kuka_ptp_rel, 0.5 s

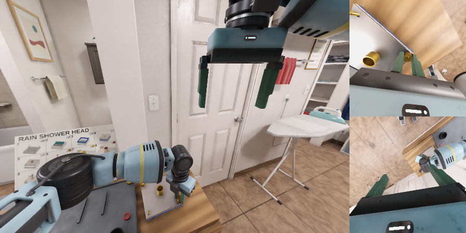R joints 154 21 -87 76 -52 115 -115, 418 -106 487, 0 0 -100, 0 100 0, 110. L joints 107 8 -96 77 87 -82 -146, 515 -7 49, 0 0 -100, -58 -81 0, 21. Torso joints 452. Base. Camera 179 3 546, 93 3 -36, 3 -100 0

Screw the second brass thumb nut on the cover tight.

L: PTP_REL {A1 -0.41, A2 0.21, A3 0.45, A4 0.10, A5 -0.30, A6 -0.08, A7 -11.41}
L: GRIP(36.5)
